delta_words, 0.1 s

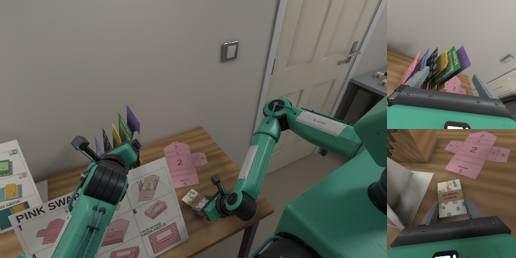R 23 753 493, -55 68 48, 65 0 76, 63. L -221 447 485, -18 33 93, 88 -38 30, 110. Base. Camera 781, -1 62 78, 100 1 0

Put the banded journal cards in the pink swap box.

R right 7 up 37 away 7 ccw 1 close 13 L right 0 tipaway 0
